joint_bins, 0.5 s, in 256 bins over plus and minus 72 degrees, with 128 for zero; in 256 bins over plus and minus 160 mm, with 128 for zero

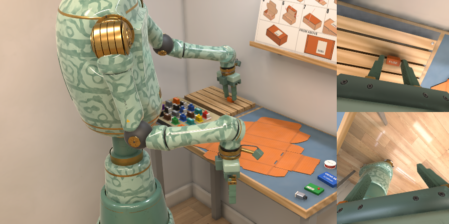R joints 6 -2 14 100 130 130 119, 361 -308 58, 0 0 -100, 0 -100 0, 110. L joints 22 37 -16 63 64 -88 60, 438 476 25, 8 5 -100, 61 -79 1, 41. Torso joints 479. Base. Camera 248 -1554 927, -5 90 -43, 100 2 -7

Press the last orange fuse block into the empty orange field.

128 128 128 128 128 128 128 255 129 127 127 126 126 131 127 95 128 128 128 128
